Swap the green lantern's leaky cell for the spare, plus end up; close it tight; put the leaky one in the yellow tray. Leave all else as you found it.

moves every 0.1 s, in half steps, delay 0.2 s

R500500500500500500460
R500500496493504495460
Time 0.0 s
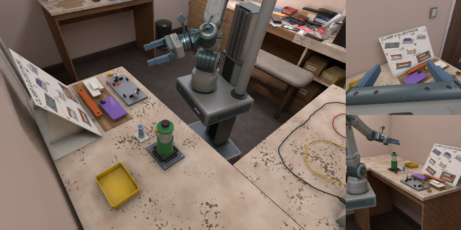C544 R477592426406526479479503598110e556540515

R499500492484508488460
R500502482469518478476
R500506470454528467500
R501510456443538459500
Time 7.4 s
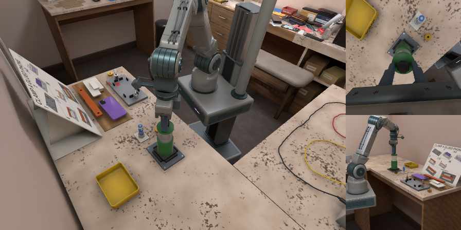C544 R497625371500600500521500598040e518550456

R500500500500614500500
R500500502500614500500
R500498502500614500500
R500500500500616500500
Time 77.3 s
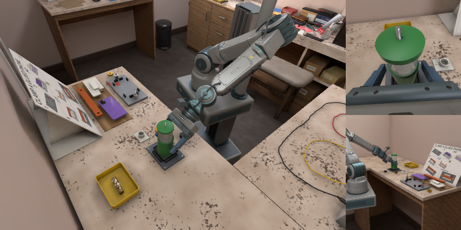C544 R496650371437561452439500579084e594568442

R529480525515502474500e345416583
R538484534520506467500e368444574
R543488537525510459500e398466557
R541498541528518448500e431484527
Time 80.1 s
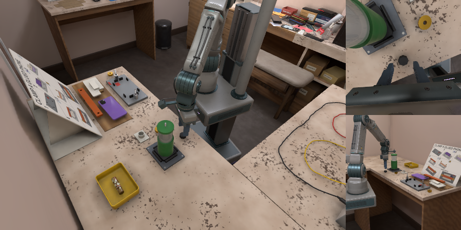C544 R515657393500600500471500596046e544545456

R500528502
R498516500
hold
hold
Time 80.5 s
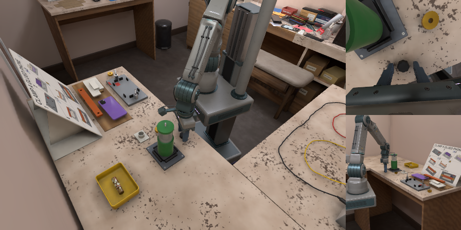C544 R515665393500600500471500596046e543547452

hold
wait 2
R502498500
hold
hold
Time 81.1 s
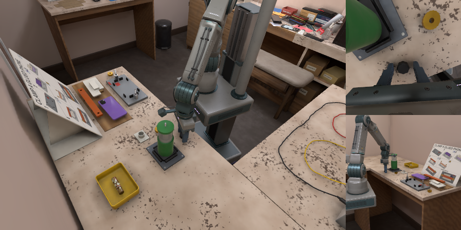C544 R515666393500600500471500596046e543548451

hold
R500500500500500500460
R500500500500500500460
R500500500500500500460
R500500502500500500474
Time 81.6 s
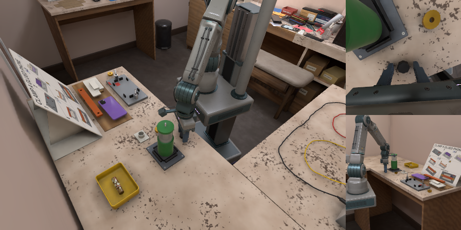C544 R515665393500600500471500596031e543547451

R500498502
R500488500
R500474500
R498450500
R496426498500498500500
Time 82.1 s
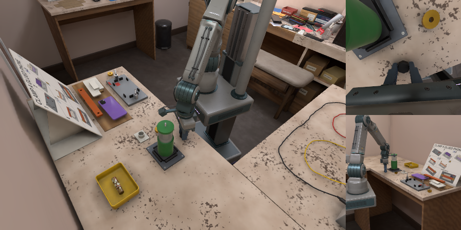C544 R515665393500600500471500596026e543547452

R491404493500496500500
R486390488500496500500e505482542
R481384480500494500500e504488532
R478384470500492500500e500494514
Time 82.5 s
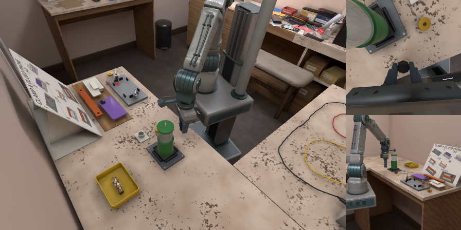C544 R514651392500600500469500595026e543544460

R469390459502492500500e495504493
R461398448502492500500
R450418438500492500500
R444440434500492500500
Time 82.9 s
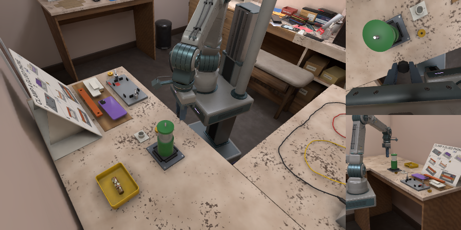C544 R509627386500600500465500594026e543542463

R451468445500494500500
R465486460500496500500
R483496480
R493500493
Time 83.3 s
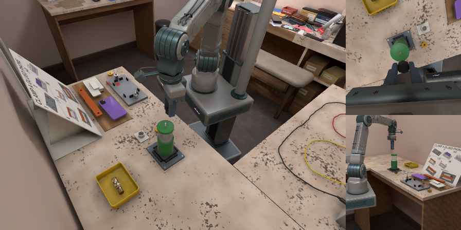C544 R499614374500600500460500592026e539547452

hold
hold
hold
R500504500
